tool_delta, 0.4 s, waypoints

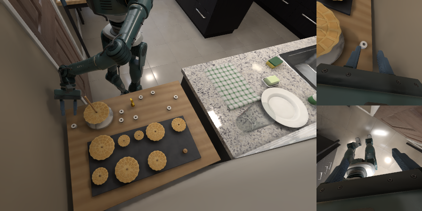R -488 394 797, 0 100 0, -88 0 47, 110. L -415 688 314, -2 61 -79, -95 -26 -18, 42. Base. Camera 758, 6 88 48, 100 -7 0

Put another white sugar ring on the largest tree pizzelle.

R500500500 L511492546516498523500 B500500500
